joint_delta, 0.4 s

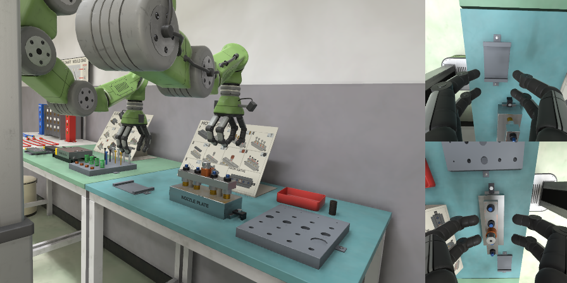R joints -18 -19 88 42 124 143 -38, 476 -66 190, 1 1 -100, -100 0 -1, 49, tips 18 -33 132, 18 32 132, -18 32 132, -18 -33 132. L joints 21 -23 69 66 123 144 -78, 433 336 128, 0 0 -100, 100 0 0, 54, tips 18 35 147, 18 -35 147, -18 -35 147, -18 35 146. Torso joints 843. Base. Camera -198 -546 299, 78 62 -12, 63 -78 6

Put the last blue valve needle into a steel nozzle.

R638423512586450557315501t500500501i500500500m500500500r500500500 L500489525479511485512501t500500500i500500500m500500500r500500500 T499 B500500500
